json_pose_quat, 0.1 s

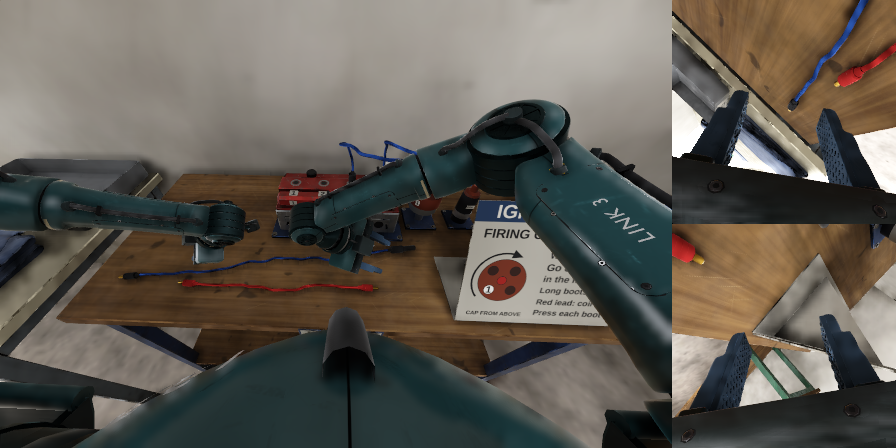R 415 -86 146, 17 -72 -67, 80 -29 52, 55. L 434 351 143, 29 68 -67, -84 -16 -52, 55. Base. Head 2 47. Camera 109 3 571, 69 3 -73, 4 -100 0
{"right": {"position": [0.415, -0.086, 0.146], "rotation": [0.392, 0.795, 0.449, -0.112], "gripper": 0.055}, "left": {"position": [0.434, 0.351, 0.143], "rotation": [0.398, -0.756, 0.514, 0.081], "gripper": 0.055}, "base": [0.000, 0.000, 0.000], "head": [0.039, 0.812]}

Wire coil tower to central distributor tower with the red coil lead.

{"right": {"position": [0.415, -0.078, 0.133], "rotation": [0.380, 0.762, 0.499, -0.159]}, "left": {"position": [0.427, 0.365, 0.130], "rotation": [0.378, -0.737, 0.542, 0.141]}, "head": [0.040, 0.812]}
